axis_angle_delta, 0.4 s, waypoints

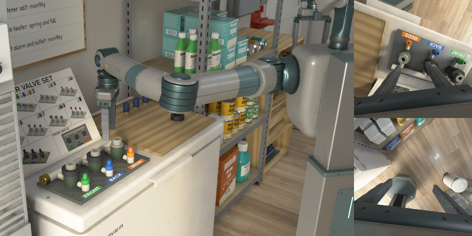R 504 -140 1162, 0 0 -100, 0 -100 0, 128. L 143 775 979, 0 1 -100, -95 32 1, 80. Base. Camera -1382 915 1691, 89 -22 -40, -23 -97 4

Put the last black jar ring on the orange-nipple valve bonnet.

right position: 0.0 0.0 0.0; rotation: 0.96 0.28 -0.04 0.1
left position: 11.1 -10.5 -0.1; rotation: -0.01 0.00 1.00 27.8
base: 0.0 0.0 0.0
